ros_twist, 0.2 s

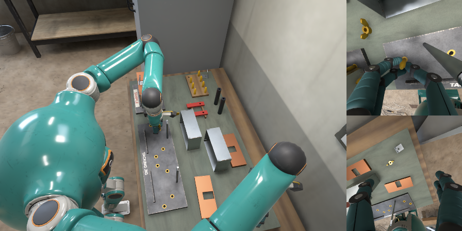R 613 -206 197, 0 0 -100, -27 -96 0, 126, tips 0 -75 146, 12 74 147, -12 74 147. L 353 168 52, 6 17 -98, -17 -97 -18, 0, tips 0 8 145, 12 -12 147, -12 -2 143. Base. Camera 350 -397 854, 8 61 -79, 99 -11 1

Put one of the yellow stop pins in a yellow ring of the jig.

right_twist: {linear: {x: 0.000, y: 0.000, z: 0.000}, angular: {x: 0.00, y: 0.00, z: 0.00}}
right_gripper: {position: 0.126}
right_thumb: {thumb_x: 0.000, thumb_y: 0.000, thumb_z: 0.000}
right_index: {index_x: 0.000, index_y: 0.000, index_z: 0.000}
right_middle: {middle_x: 0.000, middle_y: 0.000, middle_z: 0.000}
left_twist: {linear: {x: -0.001, y: 0.000, z: -0.016}, angular: {x: 0.00, y: 0.00, z: 0.00}}
left_gripper: {position: 0.000}
left_thumb: {thumb_x: 0.000, thumb_y: 0.000, thumb_z: 0.000}
left_index: {index_x: 0.000, index_y: 0.000, index_z: 0.000}
left_middle: {middle_x: 0.000, middle_y: 0.000, middle_z: 0.000}
cmd_vel: {linear: {x: 0.000, y: 0.000}, angular: {z: 0.00}}
